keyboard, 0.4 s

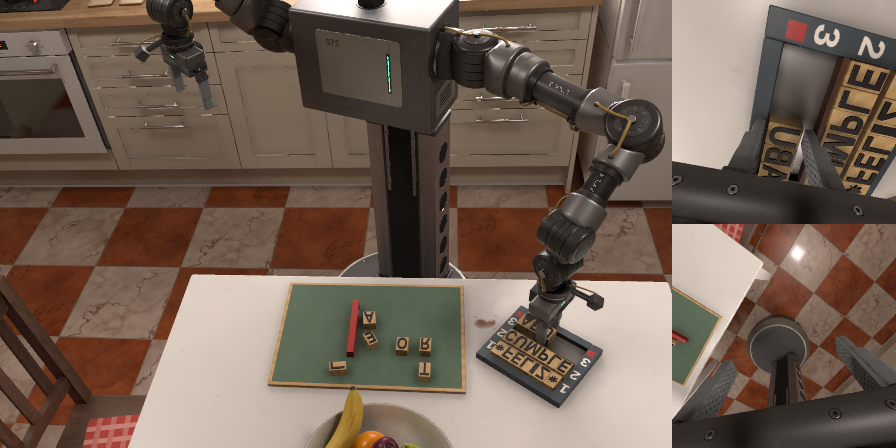R -407 807 1383, 0 100 0, -66 0 75, 110. L 334 1217 971, 1 100 0, -69 0 -72, 41. Camera 1999, -7 66 74, 99 10 0

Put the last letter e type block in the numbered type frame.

L> a2 r13 e1
